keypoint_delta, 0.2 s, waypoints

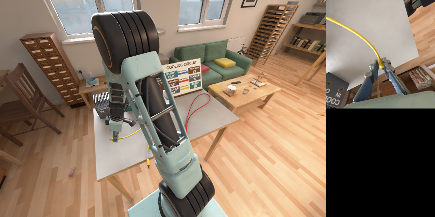R -278 611 395, -28 96 -4, 12 0 -99, 16. Base. Camera 703, 0 69 73, 100 0 0

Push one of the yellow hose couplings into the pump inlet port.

R506499522505500496495500528 B500500500
